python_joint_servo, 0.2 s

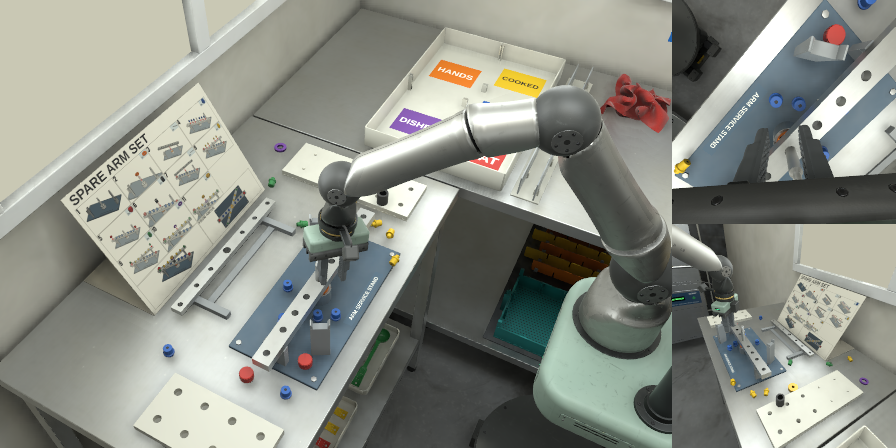R joints -23 30 -3 94 8 53 -122, 549 218 125, 2 10 -99, 67 74 9, 28. Torso joints 483. Camera 181 891 1089, 32 -60 -73, -88 -48 0
arm.servo_j([-0.408, 0.519, -0.051, 1.643, 0.141, 0.931, -2.121])
arm.gripper.move(0.028)
torso.move(0.483)

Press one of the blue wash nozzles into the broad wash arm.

arm.servo_j([-0.409, 0.571, 0.001, 1.666, 0.047, 0.888, -2.308])
